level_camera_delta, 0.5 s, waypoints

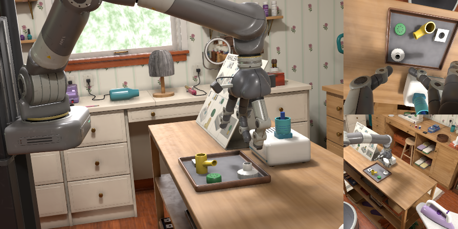R 180 295 1072, 0 100 1, -25 -1 97, 40, tips 0 -33 176, 30 122 159, 0 31 178, -30 124 157. Base. Camera 399, -2 20 98, 100 8 0

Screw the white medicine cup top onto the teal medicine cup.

R483527484499500500501t500500500i500503497m500500500r500501499 B500500500
